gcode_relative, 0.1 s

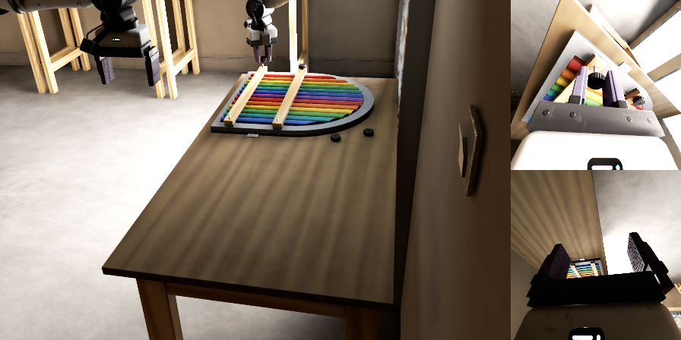R 442 73 297, 0 0 -100, 0 -100 0, 94. L -341 161 79, 0 0 -100, -51 86 0, 26. Base. Camera 1387 594 669, -83 -23 -50, -24 97 -6

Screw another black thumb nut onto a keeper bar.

T2 G91 G1 X-0.1 Y-0.8 Z-0.6 A0.0 B0.0 C0.0 S0.1
